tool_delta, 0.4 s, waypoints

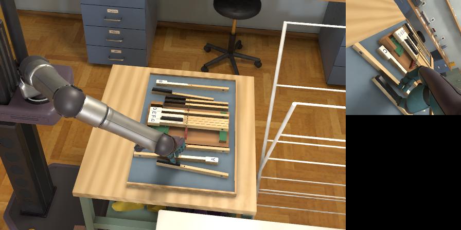R 34 1389 1115, 23 97 -3, 9 1 100, 15, tips 15 32 124, 24 62 125, 7 62 126, -10 40 66, -21 39 59. Base. Camera 1456, 1 72 70, 100 -2 0

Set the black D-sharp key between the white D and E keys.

R500499503500501504504t500498500i500502500m500502500r500500499l500500500 B500500500
